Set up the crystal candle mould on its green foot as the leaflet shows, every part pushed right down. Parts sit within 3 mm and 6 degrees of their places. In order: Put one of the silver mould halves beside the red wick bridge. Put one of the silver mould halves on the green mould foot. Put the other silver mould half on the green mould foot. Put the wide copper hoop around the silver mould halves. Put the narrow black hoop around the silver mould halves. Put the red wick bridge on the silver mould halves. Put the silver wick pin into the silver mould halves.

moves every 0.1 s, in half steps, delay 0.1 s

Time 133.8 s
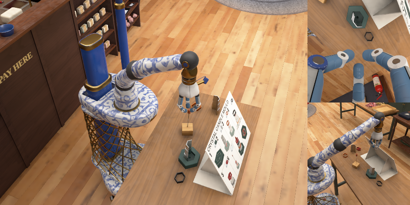C543 R534751511503600492500492400016t500483647i513508647m486508646e476732555

R497464500479524492500
R497456500477526491500
R496450502474530488500
R498448503472534485500e468460544
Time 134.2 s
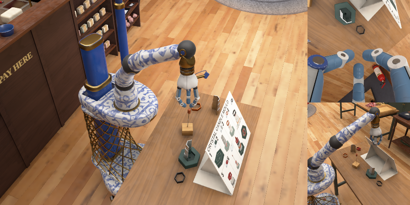C543 R534742511506597476481477405016t500483647i513508647m486508646e472727560

R495442506468536482500e469458554
R496438512465540480500e470460559
R497438515463540476500e472462566
R500438517463540473500e473462575
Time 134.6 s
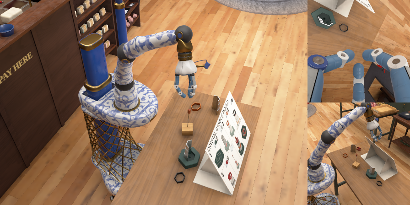C543 R533729512508586450451460423016t500483647i513508647m486508646e466718571

R501440523461540469500e478464582
R505446528460538466500e482470590
R508450530457538464500e489476598
R509458531458534462500
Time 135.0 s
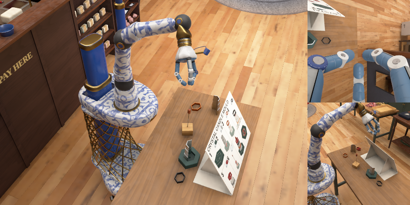C543 R534715517508565424421457456016t500483647i513508647m486508646e461711589

R513470534459530461500
R515482533458526460500
R518494530459522461500
R517508524460518464500
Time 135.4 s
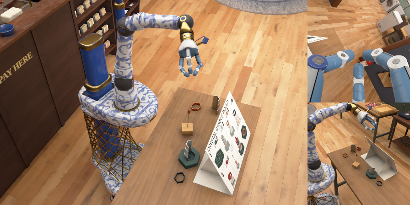C543 R537708524504535406404474486016t500483647i513508647m486508646e463708614

R512518518459510478500e548530608
R508520516456504506500e560544612
R507514517450498548500e566556604
R516508516444496608500e569566596
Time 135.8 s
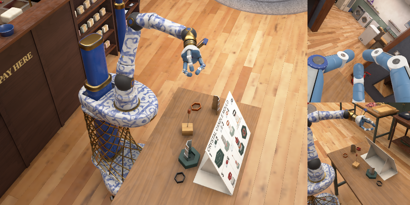C543 R540711528500502400403477499016t500483647i513508647m486508646e474714637

R536510516447498656500e562564574
R560528509456498678500e548550547
R578562495469490683500e532526518
R582608475493474663500e513498485
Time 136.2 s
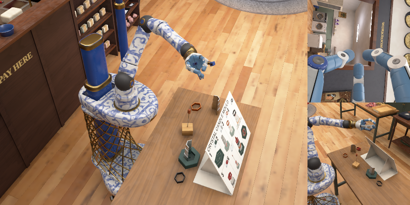C543 R551716531520476405484404521016t500483647i513508647m486508646e487728653

R572642468526456615500e498472454
R555640478562450554500
R542618500590458506500
R537584524609468472500e461442403
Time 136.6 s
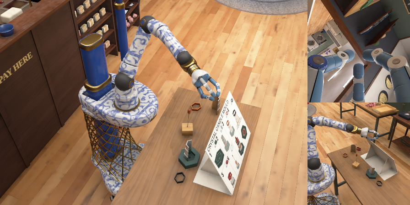C543 R566747525551524418547412503016t500483647i513508647m486508646e489724645

R538550542621478459500e455446391
R530518551616482465500e459456389
R518500547589480486500e467470399
R507496532551476505500e478482418
